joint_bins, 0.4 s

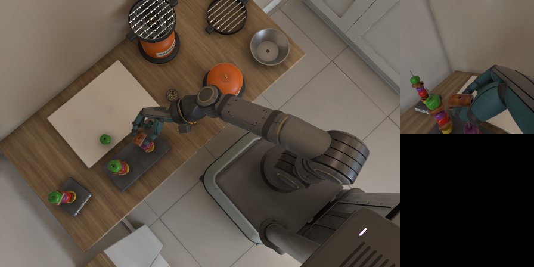R joints -14 -9 4 132 91 39 -44, 387 268 183, -19 83 -53, 98 22 0, 12, tips 13 21 104, 13 55 105, 6 38 53. Torso joints 529. Base. Camera 182 243 1084, 12 -11 -99, -66 -75 0

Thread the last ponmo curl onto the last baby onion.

127 147 128 139 163 131 81 0 128 128 128 128 128 128 128 128 128 128 128 128 128
